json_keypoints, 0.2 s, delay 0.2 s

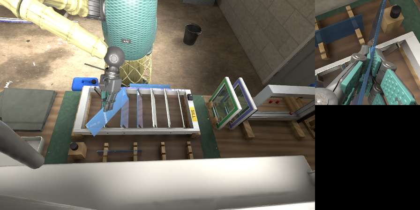R 706 -42 991, 54 -13 -83, -53 -82 -21, 5. Base. Camera 1126 93 1648, -56 13 -82, 2 99 15
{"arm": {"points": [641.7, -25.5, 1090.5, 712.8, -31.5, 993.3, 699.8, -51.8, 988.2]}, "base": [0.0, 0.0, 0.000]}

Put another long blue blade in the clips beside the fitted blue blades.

{"arm": {"points": [603.8, -84.1, 1089.8, 673.8, -65.0, 993.7, 668.4, -83.5, 988.2]}}
